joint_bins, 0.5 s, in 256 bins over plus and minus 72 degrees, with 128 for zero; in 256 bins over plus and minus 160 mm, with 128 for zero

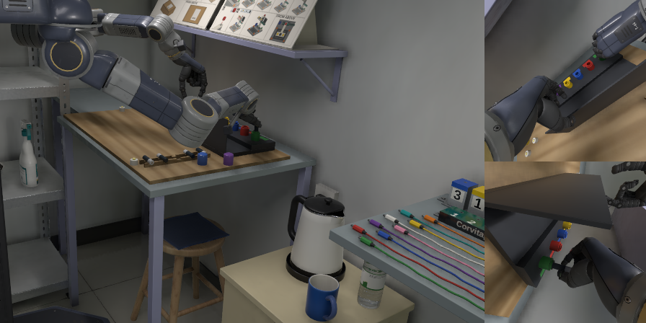R joints 23 64 -74 60 93 -32 -105, 704 -16 938, 81 14 -57, -16 99 1, 3, tips 16 34 124, 16 58 125, 7 45 63, -10 42 56, -22 42 51. L joints 42 91 -87 99 59 -73 61, 553 149 1007, 0 0 -100, -100 0 0, 27, tips 15 -18 124, 15 -76 126, 7 -43 74, -10 -40 66, -21 -39 59. Torso joints 577. Base. Camera -171 -1325 1368, 51 79 -34, 85 -51 8

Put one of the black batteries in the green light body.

127 125 129 126 129 129 124 0 128 128 128 128 128 128 128 128 128 128 128 128 128 128 128 128 128 128 128 128 128 128 70 128 128 128 128 128 128 128 128 128 128 128 128 128 128 128 128 128 128 128
